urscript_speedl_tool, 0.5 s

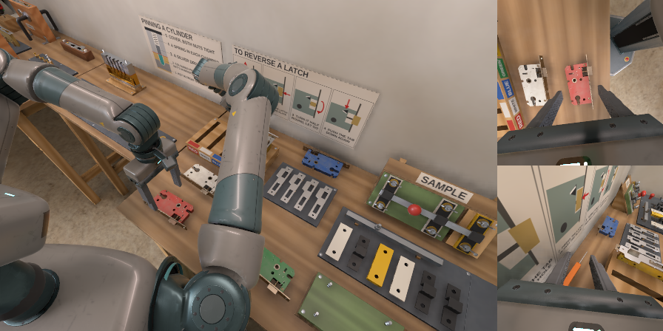R 46 621 732, 76 63 -16, -20 -1 -98, 47. L -247 615 389, -3 100 -4, -53 -5 -85, 88. Base. Camera 1537, -1 78 63, 100 1 0

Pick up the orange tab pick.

speedl(in_tool([0.001, 0.000, -0.001, 0.01, 0.01, 0.00]), a=5) # right
rq_move(159) # right
speedl(in_tool([0.007, 0.000, 0.002, -0.02, -0.01, 0.00]), a=5) # left
rq_move(80) # left
set_base([0.000, 0.000, 0.000])
